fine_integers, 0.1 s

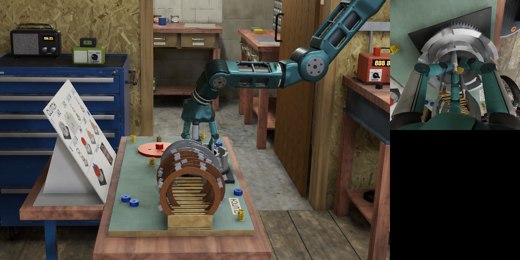R 587 70 80, -3 5 -100, -77 64 6, 18, tips 0 -13 149, 16 10 151, -17 10 152. Base. Camera 581 1654 597, 1 -96 -27, -100 -2 2
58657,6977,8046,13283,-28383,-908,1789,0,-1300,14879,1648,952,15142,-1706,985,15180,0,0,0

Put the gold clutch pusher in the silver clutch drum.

58659,6983,7965,13279,-28375,-904,305,0,-1600,14979,1148,651,14840,-1206,685,14879,-3,0,1
